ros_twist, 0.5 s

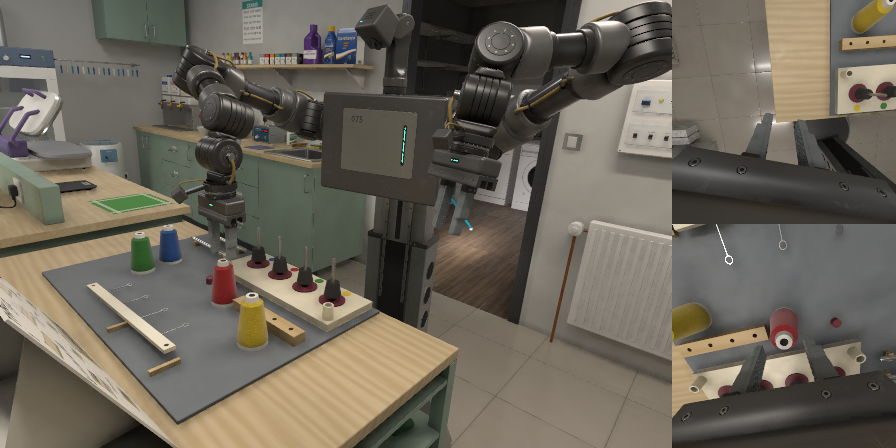R 548 -147 132, 0 0 -100, -20 -98 0, 50. L 472 310 266, 19 -10 -98, -48 -88 0, 30. Base. Camera 1160 506 476, -82 -49 -30, -53 85 4

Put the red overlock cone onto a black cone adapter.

right_twist: {linear: {x: 0.001, y: 0.000, z: -0.037}, angular: {x: 0.00, y: 0.00, z: 0.00}}
right_gripper: {position: 0.050}
left_twist: {linear: {x: 0.000, y: 0.000, z: 0.000}, angular: {x: 0.00, y: 0.00, z: 0.00}}
left_gripper: {position: 0.030}
cmd_vel: {linear: {x: 0.000, y: 0.000}, angular: {z: 0.000}}
